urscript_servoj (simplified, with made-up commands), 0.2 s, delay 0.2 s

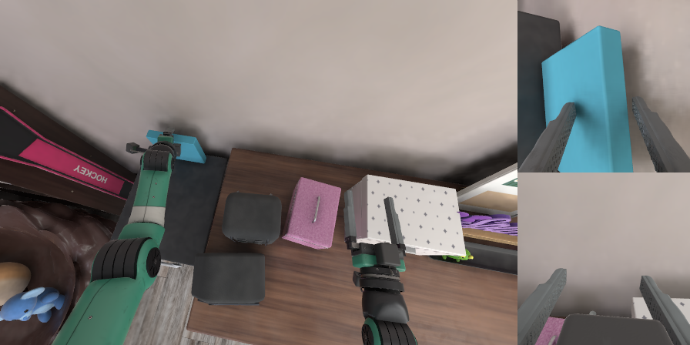R joints 5 -22 142 0 -38 7, 376 -232 1025, 99 -9 -14, -10 -99 -11, 80. L joints 7 44 36 -16 -37 -89, 620 317 826, 66 25 -70, 74 -11 66, 61. Torso joints 267. Base. Camera 256 2 1478, 36 1 -93, 3 -100 0
right: servoj([0.0846, -0.3869, 2.4834, -0.0054, -0.6660, 0.1151])
right: rq_move(0)
left: servoj([0.1215, 0.7763, 0.6226, -0.2851, -0.6424, -1.5453])
left: rq_move(61)
set_torso([0.267])
set_base([0.000, 0.000, 0.0000])

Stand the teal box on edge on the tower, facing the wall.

left: servoj([0.1458, 0.5576, 1.0832, -0.1890, -0.7740, -1.6339])
left: rq_move(0)
set_base([0.000, 0.000, -0.0002])
